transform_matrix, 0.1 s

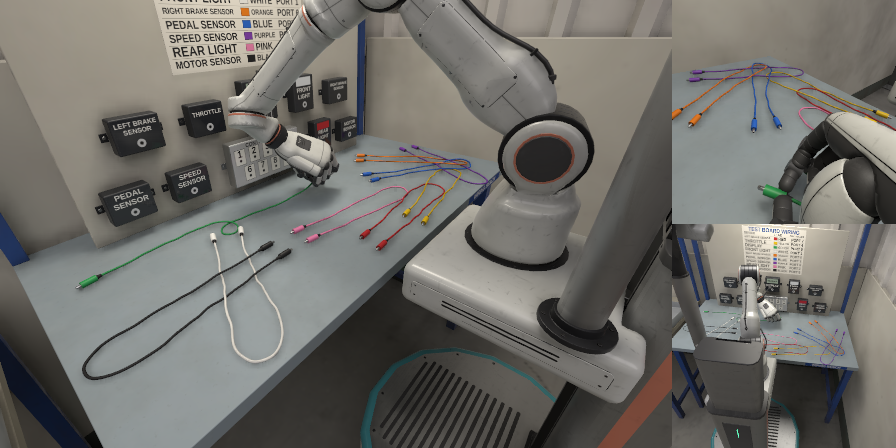R 623 -63 35, 29 -40 -87, -83 -55 -2, 0, tips 25 51 154, 27 78 156, 9 62 90, -14 59 80, -31 59 72. Base. Camera -22 587 422, 57 -64 -52, -76 -65 -2
matrix: 0.473 -0.833 0.288 0.623 -0.732 -0.553 -0.397 -0.063 0.490 -0.023 -0.871 0.035; gripper: 0.000; thumb: 0.025 0.051 0.154; index: 0.027 0.078 0.156; middle: 0.009 0.062 0.090; ring: -0.014 0.059 0.080; little: -0.031 0.059 0.072
base: 0.000 0.000 0.000

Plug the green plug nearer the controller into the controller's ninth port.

matrix: 0.644 -0.655 0.396 0.634 -0.604 -0.753 -0.263 -0.064 0.470 -0.069 -0.880 0.052; thumb: 0.027 0.062 0.149; index: 0.029 0.067 0.150; middle: 0.009 0.064 0.089; ring: -0.015 0.061 0.080; little: -0.030 0.059 0.073
